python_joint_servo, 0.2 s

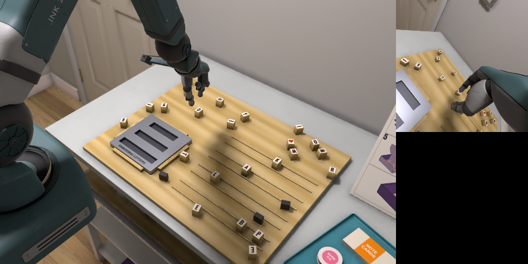R joints -9 41 117 -12 -3, 576 94 980, -4 -4 -100, 98 19 -5, 17, tips 14 24 124, 15 69 125, 6 44 74. Torso joints 791. Base. Camera -41 -484 1627, 54 50 -68, 67 -74 -1
arm.servo_j([-0.154, 0.712, 2.036, -0.205, -0.050])
arm.gripper.move(0.017)
arm.move_thumb(0.014, 0.024, 0.124)
arm.move_index(0.015, 0.069, 0.125)
arm.move_middle(0.006, 0.044, 0.074)
torso.move(0.791)
base.move(0.000, 0.000, 0.000)

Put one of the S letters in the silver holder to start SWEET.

arm.servo_j([-0.259, 0.831, 1.908, -0.174, -0.084])
arm.move_thumb(0.015, 0.024, 0.124)
arm.move_index(0.015, 0.070, 0.125)
